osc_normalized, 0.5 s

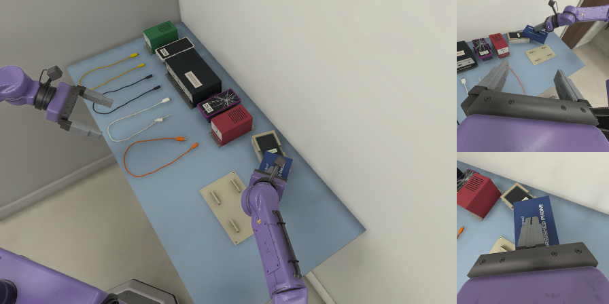R 607 -381 120, 78 -1 -63, -1 -100 1, 2. L 500 76 320, 22 -84 -50, -97 -26 1, 94. Base. Camera 108 -416 1023, 49 18 -85, 34 -94 0

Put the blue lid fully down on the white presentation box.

[0.152, 0.174, -0.018, 0.005, 0.010, 0.569, 1.00, 0.000, 0.000, 0.000, 0.000, 0.000, 0.000, -1.00, 0.000, 0.000, 0.000]
